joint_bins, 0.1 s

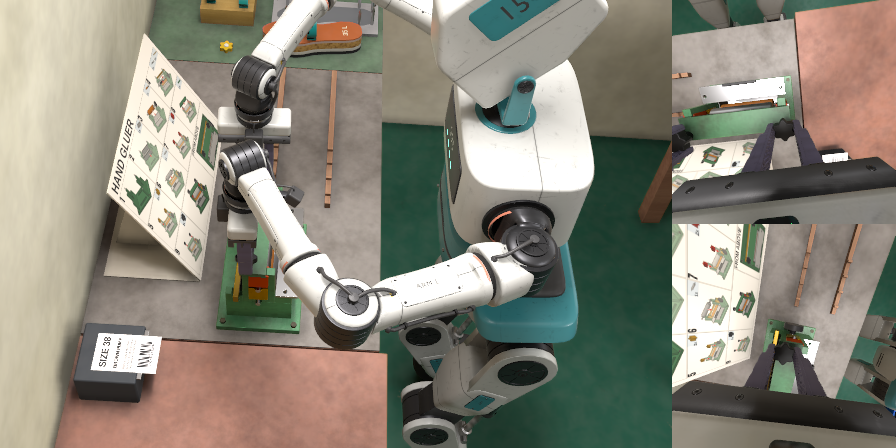R joints 114 18 -111 84 -66 80 149, 491 -69 195, 0 0 -100, -100 -2 0, 34. L joints 96 28 -85 88 -85 98 -120, 497 122 195, 0 0 -100, 0 100 0, 34. Torso joints 358. Base. Camera 407 1136 1616, -4 -61 -79, -100 -1 5

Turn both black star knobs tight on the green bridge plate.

129 128 127 129 129 127 138 1 128 128 128 128 128 128 120 48 128 128 128 128
